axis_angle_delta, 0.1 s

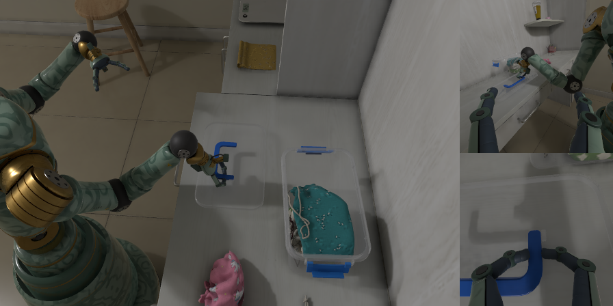R 454 -265 38, 41 -39 -82, -70 -72 -2, 10, tips 0 -11 84, 0 9 85. L 371 118 178, -8 -99 -8, -97 10 -23, 83, tips 0 50 96, 0 -49 97. Camera 93 -721 915, 38 47 -80, 76 -65 -1

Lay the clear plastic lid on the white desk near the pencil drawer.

right position: 0.5 -0.4 -2.0; rotation: 0.31 -0.91 0.27 0.2; gripper: 0.0; thumb: 0.0 1.7 -1.5; index: 0.0 -2.4 -2.5
left rotation: 0.46 -0.89 0.04 0.1
